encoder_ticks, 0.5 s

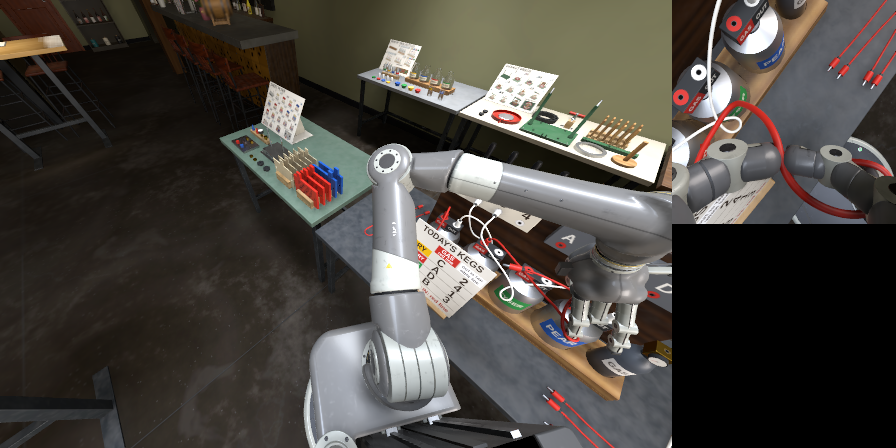R joints 6 70 -119 128 40 96 36, 98 -440 1164, -12 -37 -92, -89 44 -6, 0, tips 0 -14 158, 30 95 177, 0 9 160, -30 80 182. Torso joints 804. Base. Camera 16 141 1669, 62 -12 -77, -19 -98 0
2118,2849,696,3502,2507,3135,2462,0,0,-14,158,30,95,177,0,9,160,-30,80,182,804,0,0,2048

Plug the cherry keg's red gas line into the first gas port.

2253,2847,816,3461,2444,3253,2653,0,0,1,149,30,94,177,0,-15,144,-30,94,176,804,0,0,2048
